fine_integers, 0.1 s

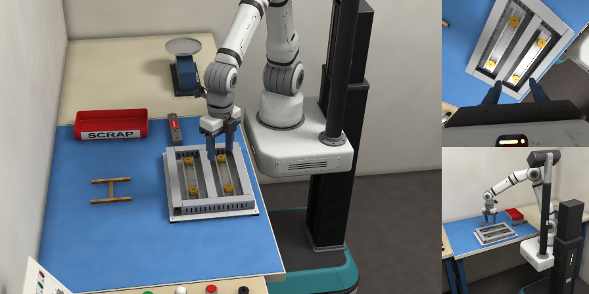R 322 377 992, 0 1 -100, -79 -61 0, 60. Base. Camera 529 1731 1959, -12 -81 -57, -99 15 0
32238,37717,99220,-28179,13788,69,5961,0,0,0

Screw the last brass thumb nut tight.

32608,37136,100130,-28215,13819,45,5961,1,0,0
